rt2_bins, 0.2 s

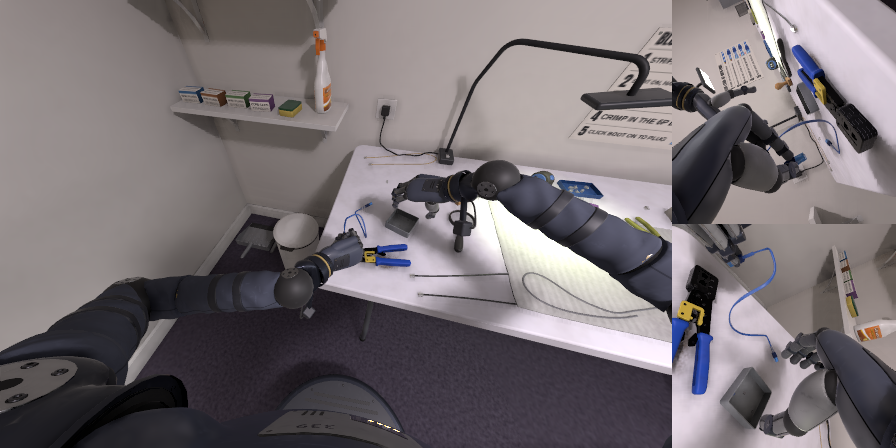R 587 -129 879, 37 -4 -93, 30 95 8, 75, tips 15 2 124, 21 92 125, 4 92 125, -12 93 122, -28 94 108. L 491 42 844, 94 14 -32, -15 99 2, 0, tips 16 -35 125, 16 -52 126, 6 -45 65, -10 -42 58, -22 -41 52. Base. Head 9 49. Camera 127 12 1313, 65 10 -75, 15 -99 0

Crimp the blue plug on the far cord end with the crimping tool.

0 128 128 128 128 128 128 55 128 128 128 128 128 128 128 128 128 128 128 128 128 128 128 120 130 110 130 121 128 255 128 128 128 128 128 128 128 128 128 128 128 128 128 128 128 128 128 128 128 128
